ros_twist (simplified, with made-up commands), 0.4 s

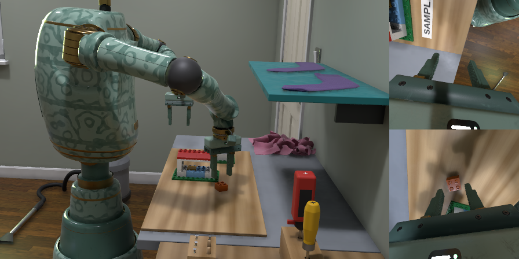R 447 -115 67, 1 0 -100, -86 -51 -1, 46. L 270 286 131, 0 1 -100, -100 2 0, 63. Base. Camera 433 -1426 551, -6 97 -25, 100 6 2

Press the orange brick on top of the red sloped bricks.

right_twist: {linear: {x: -0.001, y: -0.001, z: -0.057}, angular: {x: 0.00, y: 0.00, z: 0.00}}
right_gripper: {position: 0.046}
left_twist: {linear: {x: 0.000, y: 0.000, z: 0.000}, angular: {x: 0.00, y: 0.00, z: 0.00}}
left_gripper: {position: 0.063}
cmd_vel: {linear: {x: 0.000, y: 0.000}, angular: {z: 0.000}}
